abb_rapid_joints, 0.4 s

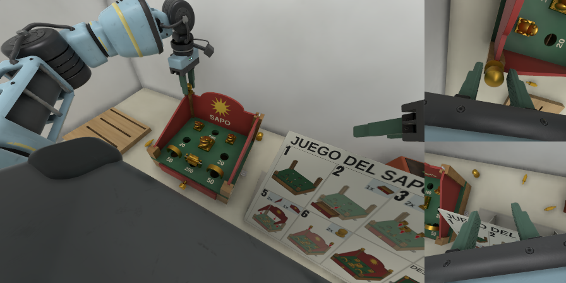R joints 110 42 -51 128 -103 101 53, 465 -145 326, 52 25 -82, 43 -90 0, 49. L joints 125 49 -90 80 -85 97 -56, 574 350 213, 0 -1 -100, -100 -5 0, 38. Torso joints 411. Base. Camera 178 36 510, 55 29 -78, 47 -88 0
T_ROB_R: MoveAbsJ [110.1,41.9,-51.0,127.9,-102.7,101.1,52.6], vmax, fine, tool0;
T_ROB_R: g_MoveTo 49.3;
T_ROB_L: MoveAbsJ [124.9,49.3,-90.0,80.5,-85.2,97.3,-55.8], vmax, fine, tool0;
T_ROB_L: g_MoveTo 38.2;
Set_torso [410.9];
Set_base [0.0,0.0,0.0];

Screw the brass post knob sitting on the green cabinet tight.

T_ROB_R: MoveAbsJ [110.9,41.7,-50.7,127.7,-102.3,101.5,52.7], vmax, fine, tool0;
T_ROB_L: MoveAbsJ [126.9,49.4,-91.9,81.0,-84.3,96.7,-6.3], vmax, fine, tool0;
Set_torso [407.3];
